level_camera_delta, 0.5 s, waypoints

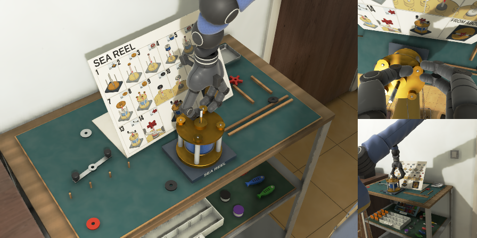R 74 905 906, 0 100 0, 73 0 69, 14, tips 0 -21 159, 15 16 160, -15 16 160. Base. Camera 1039, 1 72 69, 100 -1 0

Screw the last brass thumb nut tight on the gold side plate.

R500500499500541501486t500519491i500487493m500487493 B500500500
